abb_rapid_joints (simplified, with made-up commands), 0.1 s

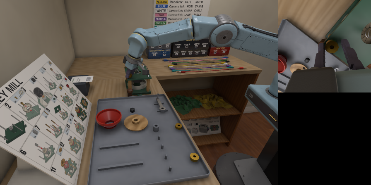R joints -6 68 -19 39 -8 66 4, 832 -19 120, 31 -15 -94, -42 -91 1, 36. Torso joints 582. Camera 710 713 451, 8 -86 -50, -100 -9 0
MoveAbsJ [-6.3,68.3,-19.1,38.5,-7.7,65.8,4.3], v10, fine, tool0;
g_MoveTo 35.5;
Set_torso [581.6];

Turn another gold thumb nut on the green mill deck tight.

MoveAbsJ [-1.9,64.1,-8.6,46.1,-6.2,58.2,-18.2], v500, fine, tool0;
